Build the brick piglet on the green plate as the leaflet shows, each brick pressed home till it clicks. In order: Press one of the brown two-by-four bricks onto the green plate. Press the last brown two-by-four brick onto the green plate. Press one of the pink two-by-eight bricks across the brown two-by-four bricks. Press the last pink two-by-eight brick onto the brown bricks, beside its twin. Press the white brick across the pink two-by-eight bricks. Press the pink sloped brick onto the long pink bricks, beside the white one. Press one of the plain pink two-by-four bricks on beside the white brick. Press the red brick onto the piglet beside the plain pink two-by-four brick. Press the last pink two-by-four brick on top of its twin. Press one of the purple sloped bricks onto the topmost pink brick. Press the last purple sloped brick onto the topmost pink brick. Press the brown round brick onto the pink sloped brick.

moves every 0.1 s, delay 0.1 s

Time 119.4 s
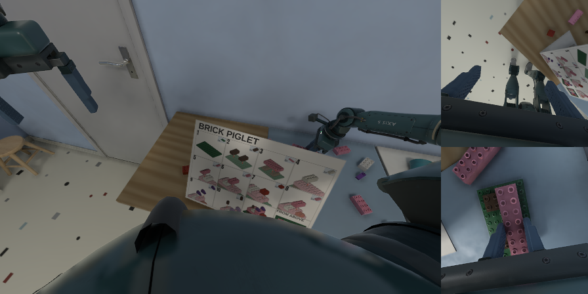C550 R592642360477597512548500588031e620550291 L427550310500600500596500527110e380508253 E485550

R500501500
R500502500
R500503499
R501503499
R501503499
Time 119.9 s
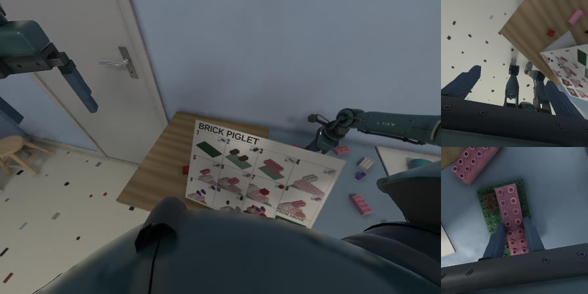C550 R592643360477597512548500588031e620550291 L427550310500600500596500527110e380508253 E485550

R500504500
R500507500
R500510500
R500515500500500499500
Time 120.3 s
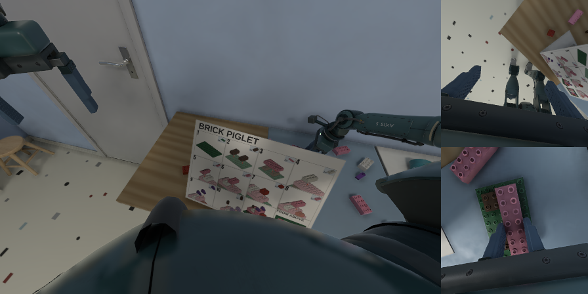C550 R593644360477596513548500588031e620551292 L427550310500600500596500527110e380508254 E485550

R500518500
R501517499e496503505
R501515499e497502504
R501510499499499499500e499501501
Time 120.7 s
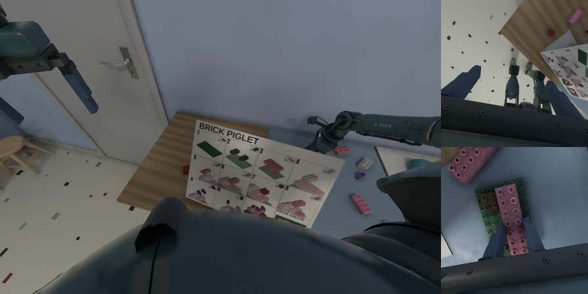C550 R593644361477596513548499588031e619550293 L427550310500600500596500527110e380508254 E485550

R501504499e500499500
R500503499
hold
hold
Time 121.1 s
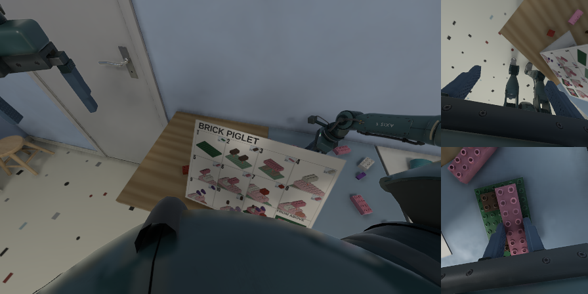C550 R592644360477596513547499588031e619550292 L427550310500600500596500527110e380507253 E485550

R501503498499500499510
hold
R501503499
hold
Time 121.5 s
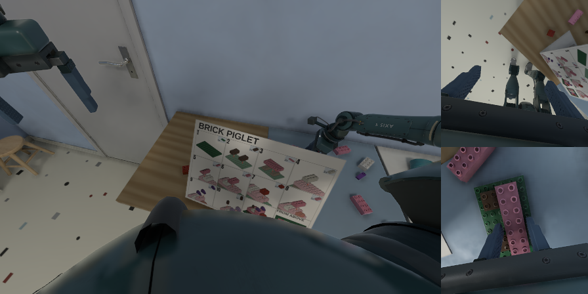C550 R592645359477597512547500588041e619550292 L427550310500600500596500527110e380507253 E485550

R500496500
R500489500
R498483501499503500500
R495479502497508499500
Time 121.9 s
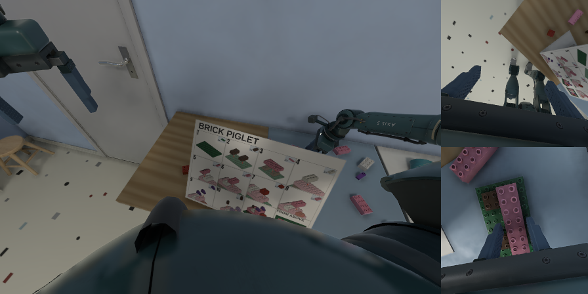C550 R592641360478597512549500587041e620549291 L427550310500600500596500527110e380507253 E485550

R490480503496513498500
R484484506495516498500
R479489507495517498490
R477493508495516498500
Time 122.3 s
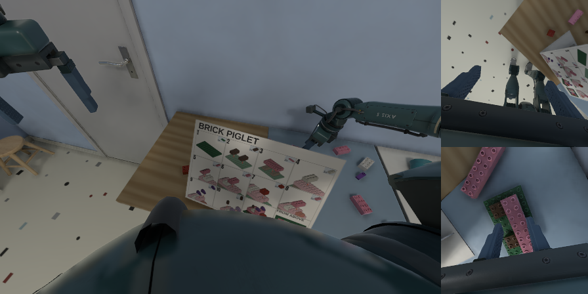C550 R586634362483598510567504574038e619547293 L427550310500600500596500527110e380507253 E485550

R477495508495517498500
R477497509495517498500
R476498509496517498500
R475499508496517498500
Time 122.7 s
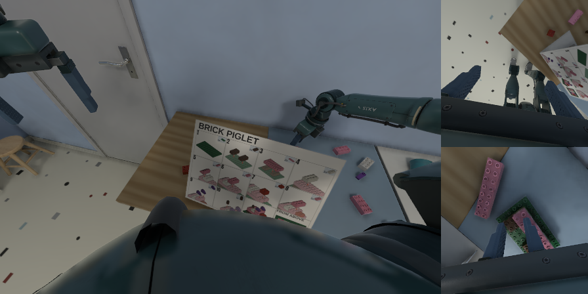C550 R576632366488599507583506555031e613548300 L427550310500600500596500527110e380507253 E485550

R476500508496517497500
R476500509496517497500
R476502509497517497500
R477504508497517497500
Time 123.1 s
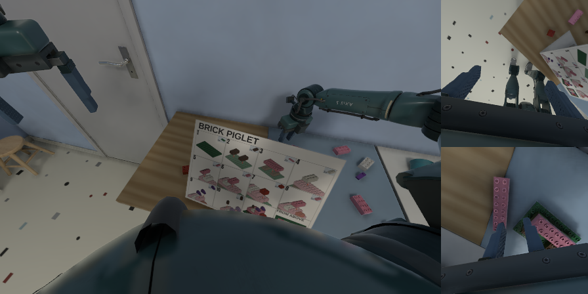C550 R566632369494600504595504532031e606550308 L427550310500600500596500527110e380507253 E485550

R479507507497517497500e477502519
R482510506498516497500e478502517
R488512504498513497500e482506512
R495513502499508498500
